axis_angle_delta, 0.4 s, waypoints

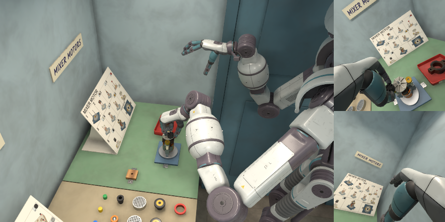R 628 -8 422, 54 21 -81, 82 9 57, 119, tips 21 -14 152, 30 130 154, 6 130 154. L 600 267 177, 0 0 -100, -92 -39 0, 12, tips 21 -34 153, 24 -79 155, 9 -55 79. Base. Camera 86 1158 1156, 40 -66 -63, -85 -52 1

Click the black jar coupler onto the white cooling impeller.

right position: 0.0 0.0 0.0; rotation: 0.72 -0.37 0.58 0.1; thumb: 0.0 0.0 0.0; index: 0.0 0.0 0.0; middle: 0.0 0.0 0.0
left position: 2.3 -2.1 0.2; rotation: 0.23 -0.97 0.03 0.3; gripper: 0.0; thumb: 0.1 -1.2 -0.3; index: 0.2 1.2 -0.3; middle: 0.0 0.0 0.0
base: 0.0 0.0 0.0
